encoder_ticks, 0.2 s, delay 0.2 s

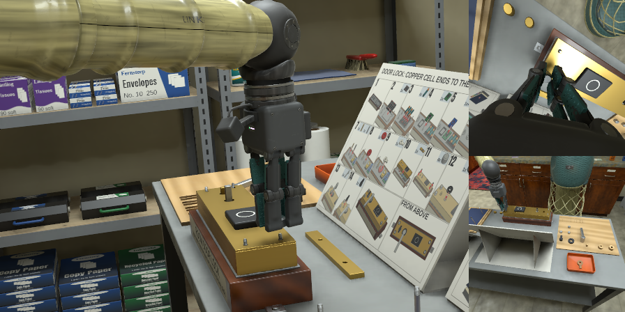R joints 107 67 70 113 -85 -84 -152, 662 -379 119, 0 0 -100, -28 96 0, 13. Torso joints 643. Camera 510 -1206 381, 12 97 -21, 99 -14 -8
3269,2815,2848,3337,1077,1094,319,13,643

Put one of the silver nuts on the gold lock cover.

3265,2812,2843,3336,1071,1098,320,3,643
